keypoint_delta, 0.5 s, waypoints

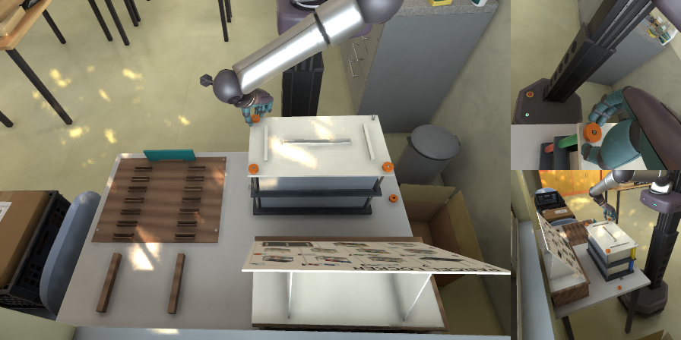R -41 661 665, 0 100 0, 53 0 84, 32, tips 15 23 124, 24 70 125, 7 70 126, -10 42 58, -22 41 52. Base. Camera 917, -5 82 57, 100 6 0

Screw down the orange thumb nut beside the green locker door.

R502500500561500499436500501t500500500i500501500m500501500r500499507l501499505 B500500500
